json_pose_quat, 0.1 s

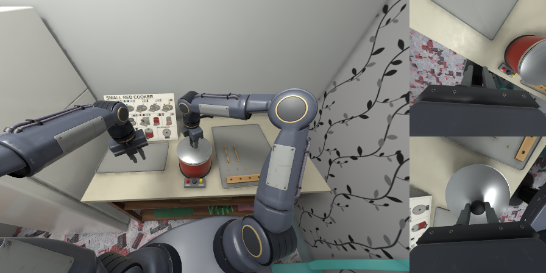R 470 -73 1000, 0 0 -100, -97 -26 0, 33. L 414 160 1040, -1 0 -100, 24 -97 0, 22. Base. Head -14 47. Camera 50 -20 1502, 66 -17 -74, -25 -97 0
{"right": {"position": [0.470, -0.073, 1.000], "rotation": [0.001, 0.793, -0.609, -0.001], "gripper": 0.033}, "left": {"position": [0.414, 0.160, 1.040], "rotation": [0.000, -0.993, -0.119, 0.003], "gripper": 0.022}, "base": [0.000, 0.000, 0.000], "head": [-0.251, 0.825]}

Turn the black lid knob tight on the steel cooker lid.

{"right": {"rotation": [0.001, 0.795, -0.607, -0.001], "gripper": 0.043}}
